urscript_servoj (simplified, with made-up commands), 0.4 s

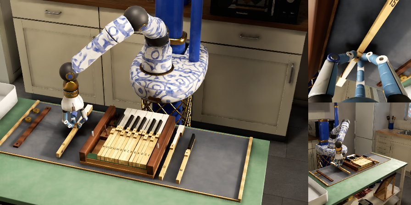R joints -4 52 -45 97 45 51 30, 494 -228 55, -1 0 -100, -1 -100 0, 6, tips 0 -15 146, 5 7 143, -5 7 143. Torso joints 519. Base. Camera 1909 507 1197, -80 -23 -55, -27 96 1
servoj([-0.0705, 0.8993, -0.7912, 1.6992, 0.7880, 0.8962, 0.5253])
rq_move(244)
set_thumb([0.000, -0.015, 0.146])
set_index([0.005, 0.007, 0.143])
set_middle([-0.005, 0.007, 0.143])
set_torso([0.519])
set_base([0.000, 0.000, 0.0000])

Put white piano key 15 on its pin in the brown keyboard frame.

servoj([-0.0844, 0.8655, -0.8156, 1.6943, 0.7570, 0.9314, 0.5468])
rq_move(232)
set_thumb([0.000, 0.009, 0.132])
set_index([-0.015, -0.009, 0.125])
set_middle([0.015, -0.009, 0.125])
set_base([0.000, 0.000, 0.0004])
